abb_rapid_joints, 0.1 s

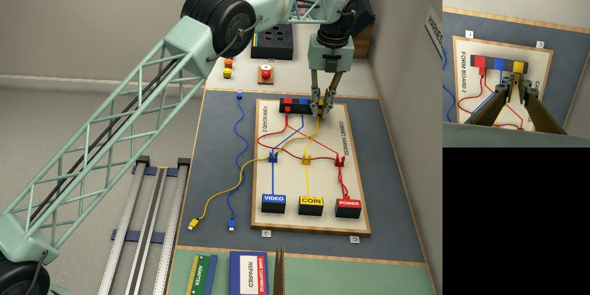R joints 40 57 52 0 71 -40, 809 -665 61, -1 0 -100, 0 -100 0, 14. Torso joints 17. Base. Camera -482 -445 978, 76 5 -65, 8 -100 1
MoveAbsJ [40.4,56.9,52.3,-0.2,71.3,-40.2], vmax, fine, tool0;
g_MoveTo 14.5;
Set_torso [17.1];
Set_base [0.0,0.0,0.0];

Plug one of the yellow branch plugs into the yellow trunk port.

MoveAbsJ [40.2,57.5,51.2,0.0,71.4,-40.0], vmax, fine, tool0;
g_MoveTo 0.0;
